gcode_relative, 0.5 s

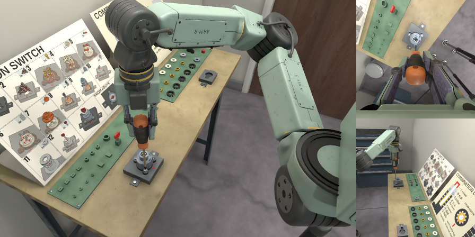R 596 -4 1019, 0 0 -100, -84 -55 0, 30. Base. Camera 359 332 1457, 28 -65 -71, -90 -43 4

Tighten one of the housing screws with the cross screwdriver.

G91 G1 X0.7 Y0.1 Z-0.3 A0.0 B0.2 C62.3 S21.1
